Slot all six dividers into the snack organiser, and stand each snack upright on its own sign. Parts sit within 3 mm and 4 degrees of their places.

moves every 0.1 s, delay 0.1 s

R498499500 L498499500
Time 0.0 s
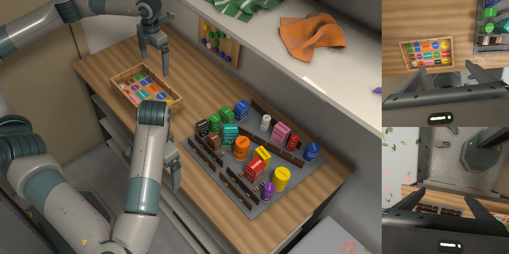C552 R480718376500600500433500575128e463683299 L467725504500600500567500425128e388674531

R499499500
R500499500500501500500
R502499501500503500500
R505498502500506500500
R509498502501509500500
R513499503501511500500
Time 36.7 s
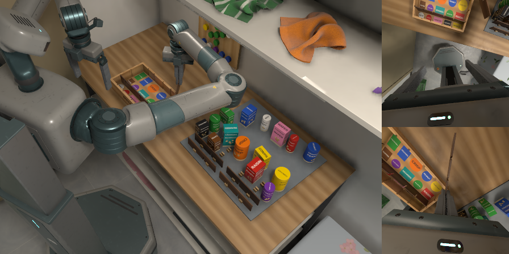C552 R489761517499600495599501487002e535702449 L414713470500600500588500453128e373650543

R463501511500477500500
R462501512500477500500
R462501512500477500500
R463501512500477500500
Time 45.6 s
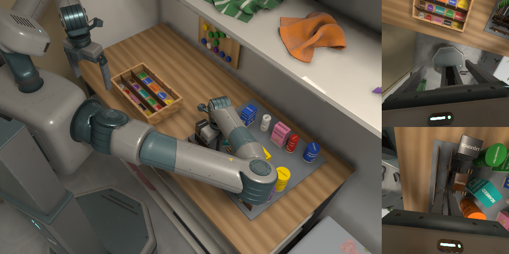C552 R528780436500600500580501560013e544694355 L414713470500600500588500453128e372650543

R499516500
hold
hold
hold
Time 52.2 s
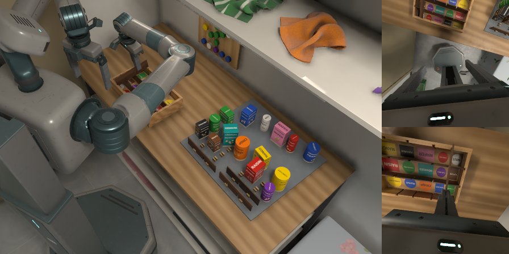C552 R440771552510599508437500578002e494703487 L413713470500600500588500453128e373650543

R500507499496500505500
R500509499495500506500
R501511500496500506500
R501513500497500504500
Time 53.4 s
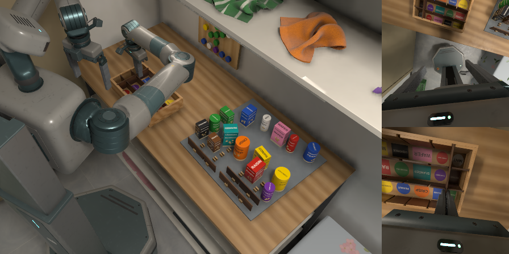C552 R441783552502600501437500578002e493711486 L413713470500600500588500453128e373650543

hold
hold
hold
R500500499501500499511
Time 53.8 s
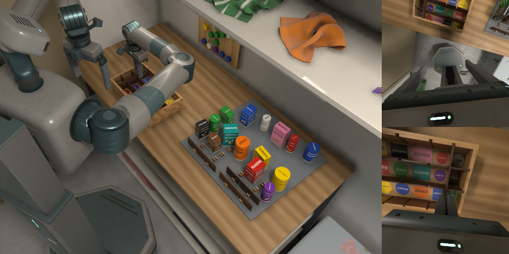C552 R441784553501600501437500578002e493711486 L413713470500600500588500453128e373650543

hold
hold
R500499499
R500491499
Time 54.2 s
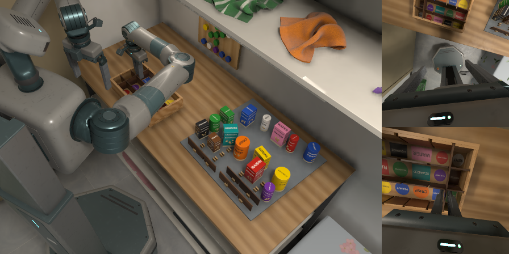C552 R441784553501600501437500578013e493711486 L413713470500600500588500453128e373650543

R500478499
R501466498500501500500
R502462496
R508468486499505500500
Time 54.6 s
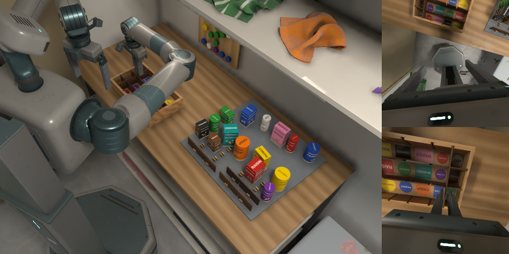C552 R441777552502600502438500578013e494708486 L413713470500600500588500453128e373650543

R517479473500510500500
R526490459500516500500
R533496449500520500500
R536498445499522501500
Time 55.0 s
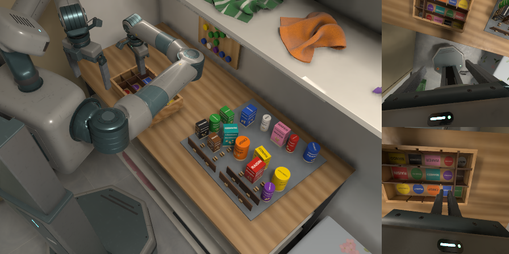C552 R447771543502600502448500585013e502704482 L413713470500600500588500453128e373650543

R537499443499523501500
R537499442499523501500
R537499442499523500500
R537499442499524500500
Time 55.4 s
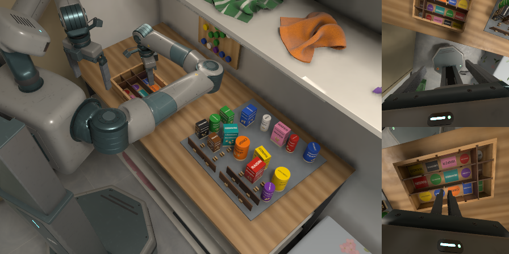C552 R459770525501600501472499596013e518706468 L413713470500600500588500453128e373650543

R537500442499524500500
R537500442499524501500
R537499442499523501500
R536499442499523500500
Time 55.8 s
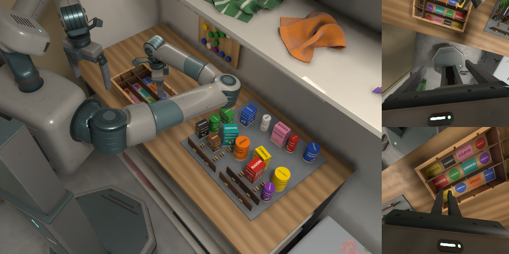C552 R471770505501600501499499600013e532708451 L414713470500600500588500453128e373650543

R536500442499523500500
R536502443499523500500
R536504443499523500500
R536506443499523500500
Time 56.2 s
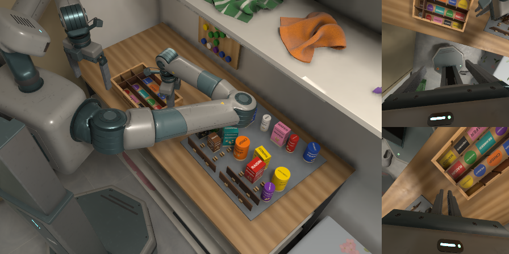C552 R484771486501600501526499597013e543708430 L414713470500600500588500453128e373650543

R536507443499523500500
R536507443500523500500
R536507443500523500500e509487422
R536507443500523500500
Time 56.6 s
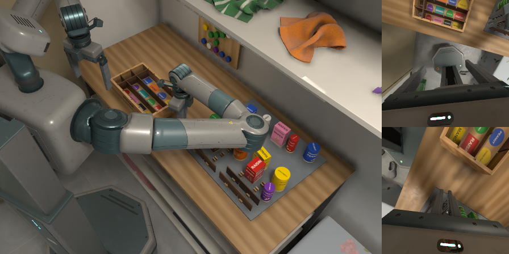C552 R496773467501600500550500586013e549707405 L414713470500600500588500453128e373650543

R535507444499522500500
R533507447499521500500
R529506453499519500500
R525504461500516500500
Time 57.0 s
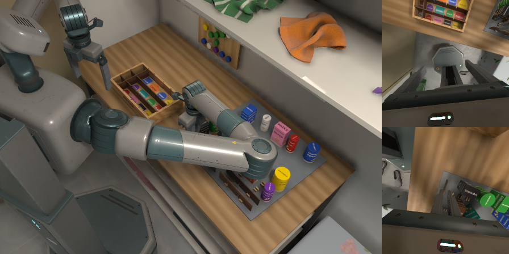C552 R508776448500600500571500571013e549702378 L414713469500600500588500453128e373650543

R519503469500512500500
R513501479500508500500
R506500489
hold
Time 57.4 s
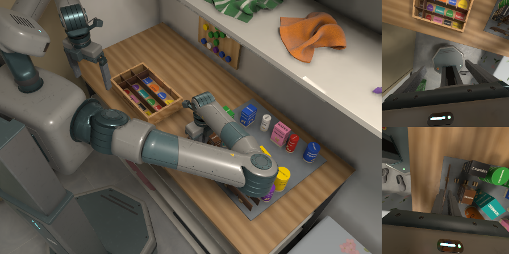C552 R514777438500600500580500560013e546697362 L414713470500600500588500453128e372650543

hold
hold
R499499499
hold
R498499499
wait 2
R498499500
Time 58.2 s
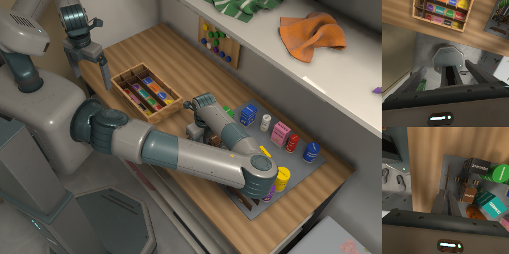C552 R514777438500600500580500560013e546696360 L414713470500600500588500453128e372650543

hold
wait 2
R498509500
R498519500
R498525500
